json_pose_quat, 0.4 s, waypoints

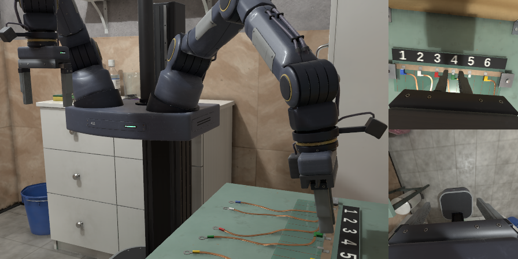R 445 13 201, 0 0 -100, 0 -100 0, 110. L 495 639 35, 0 18 -98, 100 0 0, 24. Camera 1097 670 295, -90 -39 -19, -40 92 -1
{"right": {"position": [0.445, 0.013, 0.201], "rotation": [0.001, 1.000, 0.000, -0.001], "gripper": 0.110}, "left": {"position": [0.495, 0.639, 0.035], "rotation": [0.063, -0.704, -0.705, -0.062], "gripper": 0.024}}

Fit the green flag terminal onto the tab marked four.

{"right": {"rotation": [0.000, 1.000, 0.000, -0.001]}, "left": {"position": [0.495, 0.627, 0.108], "rotation": [0.063, -0.704, -0.705, -0.063]}}
